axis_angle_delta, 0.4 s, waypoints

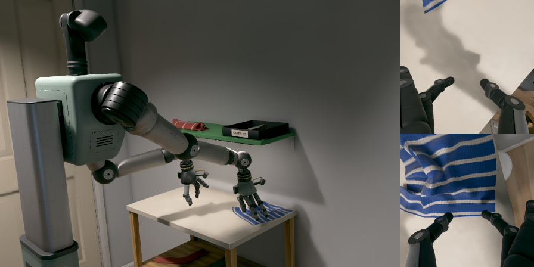R 700 -137 37, 9 -1 -100, -28 -96 -1, 54, tips 0 -37 145, 23 102 129, 0 35 147, -23 103 129. L 602 106 73, 17 0 -99, -93 -34 -16, 50, tips 0 35 145, 23 -103 129, 0 -33 147, -23 -100 131. Base. Camera -576 -1282 701, 66 73 -18, 74 -67 -6

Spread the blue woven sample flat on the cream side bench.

right position: 0.0 0.0 -0.6; rotation: -0.18 0.20 -0.96 0.3; gripper: 5.5; thumb: 0.0 0.0 0.0; index: 0.0 0.0 0.0; middle: 0.0 0.0 0.0; ring: 0.0 -0.1 0.0
left position: 0.0 0.0 0.0; rotation: -0.02 0.12 0.99 0.1; gripper: 5.0; thumb: 0.0 0.0 0.0; index: 0.0 0.0 0.0; middle: 0.0 0.0 0.0; ring: 0.0 -0.4 -0.4
base: 0.0 0.0 0.0
